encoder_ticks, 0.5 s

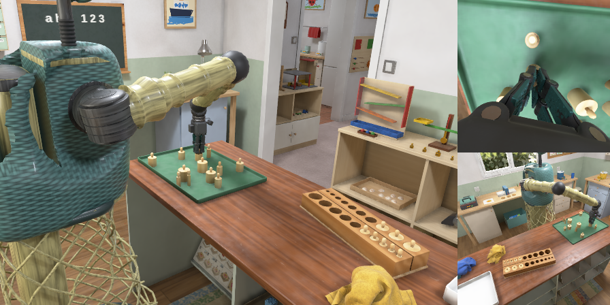R joints 101 -9 57 79 -70 -60 90, 678 289 65, 0 -1 -100, -21 -98 1, 5. Torso joints 695. Base. Camera -284 -1191 727, 57 74 -36, 80 -60 3
3200,1950,2699,2948,1257,1363,3078,5,695,0,0,2048

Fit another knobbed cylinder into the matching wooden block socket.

3253,2013,2723,3012,1271,1338,3068,0,695,0,0,2048
